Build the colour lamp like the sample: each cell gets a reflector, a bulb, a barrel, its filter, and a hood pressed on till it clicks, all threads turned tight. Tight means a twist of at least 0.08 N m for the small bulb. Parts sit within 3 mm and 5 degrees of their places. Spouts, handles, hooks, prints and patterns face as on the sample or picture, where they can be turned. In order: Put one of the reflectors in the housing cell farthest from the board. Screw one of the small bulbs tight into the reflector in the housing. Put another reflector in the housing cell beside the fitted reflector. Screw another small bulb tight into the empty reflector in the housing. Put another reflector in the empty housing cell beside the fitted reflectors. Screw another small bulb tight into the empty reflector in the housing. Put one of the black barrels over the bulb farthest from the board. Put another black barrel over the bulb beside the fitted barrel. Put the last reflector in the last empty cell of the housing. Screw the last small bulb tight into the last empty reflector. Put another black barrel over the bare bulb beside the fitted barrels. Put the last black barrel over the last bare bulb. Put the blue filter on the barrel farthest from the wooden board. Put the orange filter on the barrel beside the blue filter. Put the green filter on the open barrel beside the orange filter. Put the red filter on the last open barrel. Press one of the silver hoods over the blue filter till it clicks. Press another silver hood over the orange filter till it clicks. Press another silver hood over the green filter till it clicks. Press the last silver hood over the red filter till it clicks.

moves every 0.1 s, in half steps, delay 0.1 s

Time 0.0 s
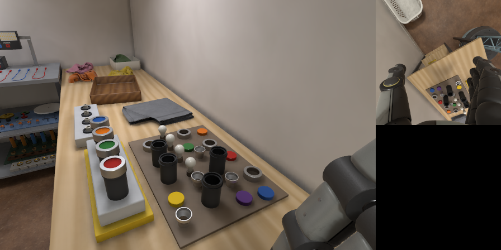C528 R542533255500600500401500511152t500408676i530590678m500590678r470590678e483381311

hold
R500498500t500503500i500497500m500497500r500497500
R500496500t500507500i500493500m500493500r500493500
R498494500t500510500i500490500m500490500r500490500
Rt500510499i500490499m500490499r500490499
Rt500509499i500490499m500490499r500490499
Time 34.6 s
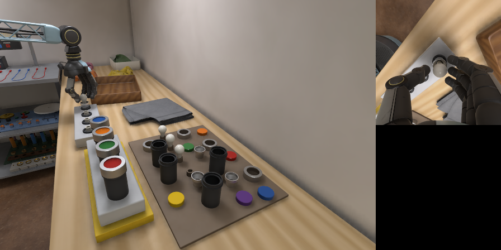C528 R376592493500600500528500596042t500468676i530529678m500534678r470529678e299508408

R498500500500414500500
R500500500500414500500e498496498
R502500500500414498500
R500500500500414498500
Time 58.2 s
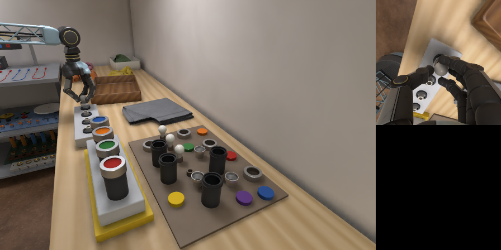C528 R375593492500600500565500576036t500477675i530510674m500536679r470512675e297512407

R504502499t500488500i500522502m500508499r500518502e498518500
Rt500493501i500510501m500505500r500512501e500518500
Ri500501501m500501500
R500498500m500498500
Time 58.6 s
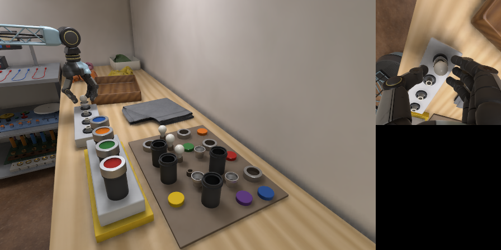C528 R376593492500600500565500576059t500463675i530538677m500545678r470534678e297514407

Rt500499500m500497500
R505498497t500495500i500504500m500502500r500505500
R516498489500502500500m500502500
R535496476500504500500m500501500
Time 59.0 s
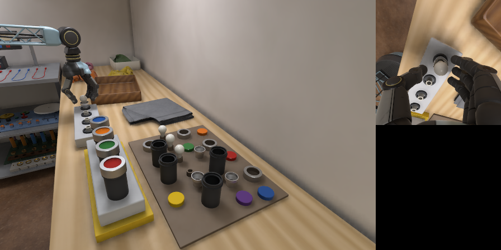C528 R376593492500600500565500576060t500460676i530538678m500544678r470537678e297514407

R557494458500506500500m500499500e507500505
R580490442500510500500m500498500e514502511
R599488427500512500500m500497500
R608488420500512500500m500497500
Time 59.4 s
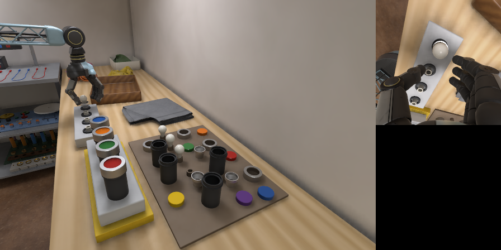C528 R386592484500600500568499573064t500457676i530541678m500545678r470540678e299514408

R611488417498512500500m500497500e538492525
R613488415498514500500e546494529
R613488415498514500500e553494532
R613486415498512500500e559492533
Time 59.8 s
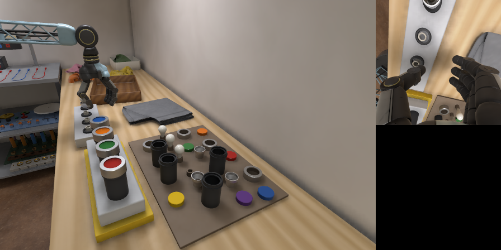C528 R409589467500600501575499567061t500457676i530541678m500542678r470541678e307512413

R613484417498512500500e566496537
R613488417498512500500e573498536
R615486417498514498500e581494537
R614490413498514500500e587498534
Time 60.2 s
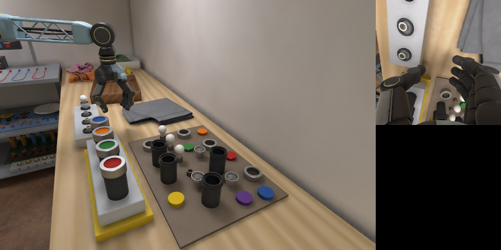C528 R432586450500600501580500560061t500457676i530541678m500541678r470541678e320510420

R613484417500512500500e593494533
R613490415500512500500e602498531
R613484417500512498500e603494527
R611488415498514498500e610498522
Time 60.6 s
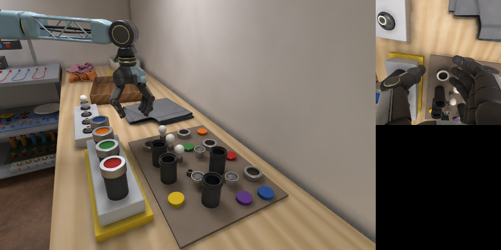C528 R455584432500600501585500552061t500457676i530541678m500541678r470541678e340508427

R613486417498514500500e612496519
R613488417500512500500e617496514
R613488417500512498500e623498506
R611490415500512498500e622496500
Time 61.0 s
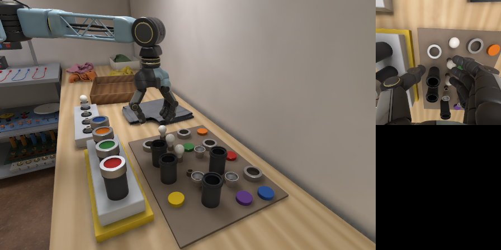C528 R478581415500600501590500544061t500457676i530541678m500541678r470541678e364507431

R613492415498514500500e629500493
R613498415500514500500e628500487
R613504415500514498500e626506480
R611508417500512498500e627510473
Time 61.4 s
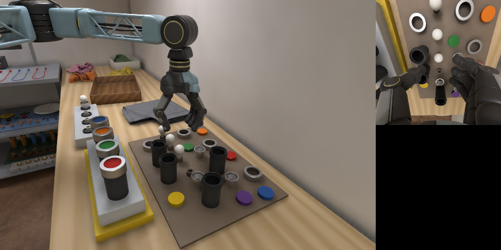C528 R502580397499600500594501535061t500457676i530541678m500541678r470541678e391507430

R611516417498512498500
R608530420500512498500
R602548423500512498500
R587564435500510498500e593540460
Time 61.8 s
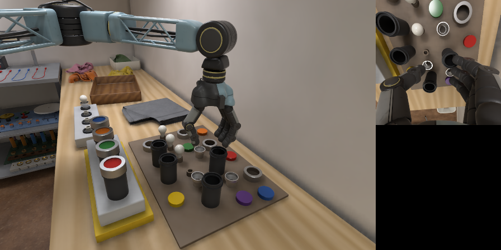C528 R524583380499600500596501527061t500457676i530541678m500541678r470541678e417509423

R563576455500508498500
R535572474
R514556490
R504534499
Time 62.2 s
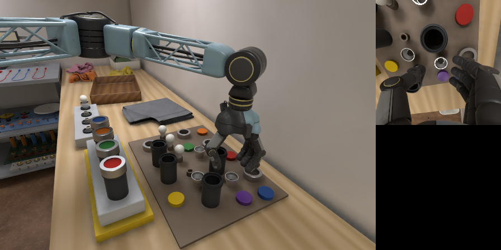C528 R538597369499600500598501521061t500457676i530541678m500541678r470541678e434517415

hold
hold
hold
R500500500
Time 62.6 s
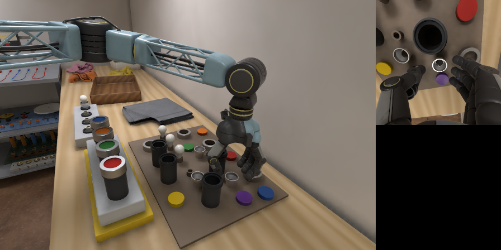C528 R539602369500600501598500521061t500457676i530541678m500541678r470541678e434519415

hold
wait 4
R498498502
R496498501
hold
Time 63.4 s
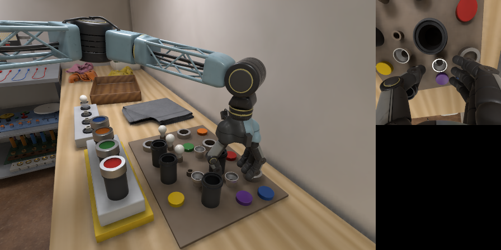C528 R539601369500600501598500521061t500457676i530541678m500541678r470541678e434519415

hold
hold
R502510500t500503500i500497500m500497500r500497500e502514498
R504520503t500507500i500494500m500493500r500494500
R504528503t500510500i500490500m500490500r500491500
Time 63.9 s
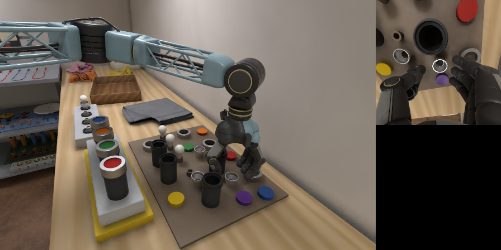C528 R539603369500600501598500521059t500458676i530540678m500540678r470539678e433519415

R502526502t500512500i500489500m500489500r500489500
R500522500t500502500i500499500m500499500r500499500
R500516500t500506498i500497499m500497499r500497499
Rt500502500i500498500m500497500r500499500
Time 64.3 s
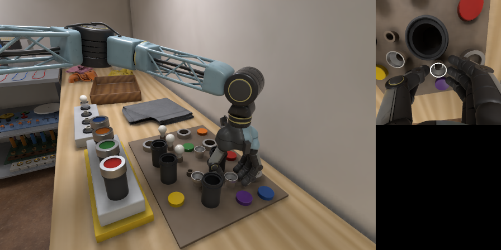C528 R539608370500600500598500521041t500467676i530532678m500532678r470531678e434523415

Rt500504500i500495500m500495500r500496500
Rt500499501m500500501r500497501
Rt500502499i500501500m500499499r500501500
Rt500507498i500499500m500496499r500499500
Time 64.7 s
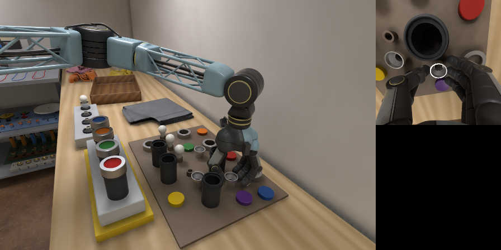C528 R539608370500600501598500521038t500468676i530528678m500530679r470528678e434523415

Rt500511497i500497499m500494498r500497499
R500498500
R500486500t500510498i500495499m500491498r500496499
R498470502m500489498
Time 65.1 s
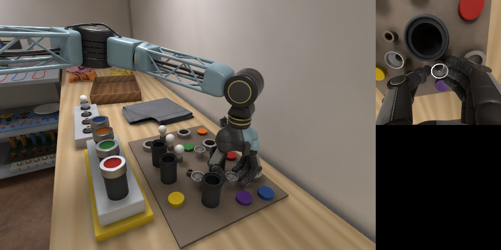C528 R539608370500600501598500521035t500473675i530525677m500532678r470526677e434523415

R495444503500498500500m500488498r500497500
R491420504500494500500t500506498m500489498e488462508
R479394512500488500500t500504499i500501500m500490498r500500501
R463384524500478500500t500502499m500491498r500502500
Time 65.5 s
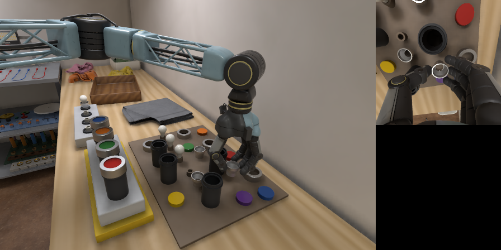C528 R538595371500600501597500524035t500474675i530523677m500532679r470523677e433517416

R442388538498464500500t500501500i500502501m500492498r500503500e440440528
R423406551498452502500t500501500i500502501m500493498e419452534
R407438564498442502500t500501500i500502501r500502501e402466537
R398462569500436502500m500494499e392474535
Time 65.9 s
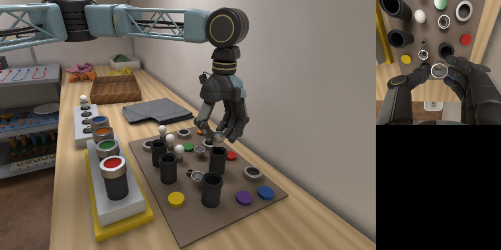C528 R525574379501600501587499550036t500471676i530525678m500531679r470526677e420505422

R393486572500434502500e382484533
R393500572500434502500e383490527
R393510574498432502500e380500523
R393512572498432502500i500501500e379500516
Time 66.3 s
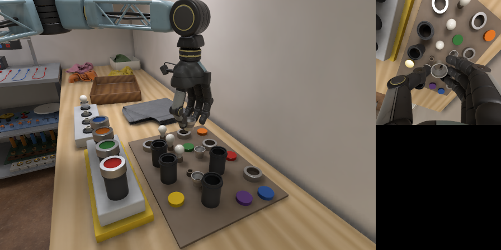C528 R504571394501600501555499584036t500471676i530525678m500531679r470527678e396501429

R393510572500434502500e378498510
R393510572500434502500t500502500e384496503
R393510572500434502500e385494497
R393510572500434502500e381496492
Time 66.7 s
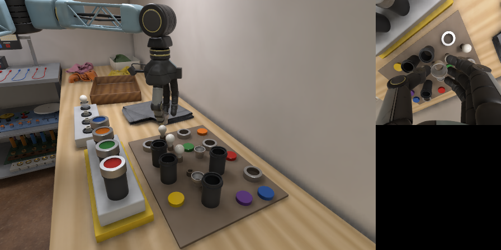C528 R482574409500600500510500600036t500470676i530526678m500530679r470527678e371501431

R394510570500434502500e384500487
R395510572500434500500e388502481
R395510572500434500500t500502499m500496499r500501500e393498476
R394510570500434502500i500501500e395498473
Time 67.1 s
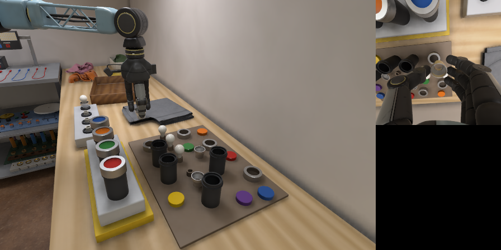C528 R460576424501600500463500593036t500470676i530526678m500530679r470527678e347501428

R394510570500434502500e404498470
R393510572500434502500t500503499m500495499e408500467
R393510572500434502500t500505499i500498500m500494499r500498500
R393512572500434500500t500507498i500497499m500493498r500497499
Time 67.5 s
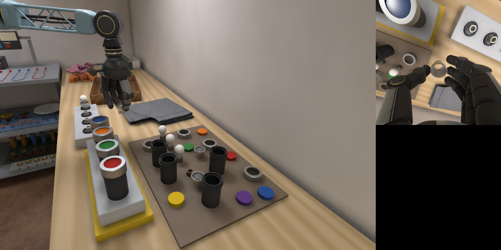C528 R438578438500600500424500565036t500470676i530527678m500530679r470528678e326501422

R395512572502434500500e424500462
R396514570502434500500t500506499e432506463
R396516570500434502500t500504499i500501500m500494498r500501500e437506464
R394516570500434502500t500503499e443506465
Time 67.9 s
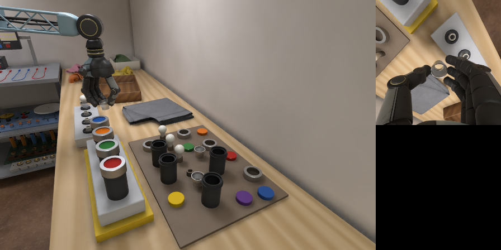C528 R416581453501600500403501523035t500471676i530524677m500530679r470525677e310502414

R393520572500434500500m500494499
R396522570502436500500
R407526562502442502500t500505499m500493499r500499500
R425526551502452502500t500506499i500499500m500492498e473514481
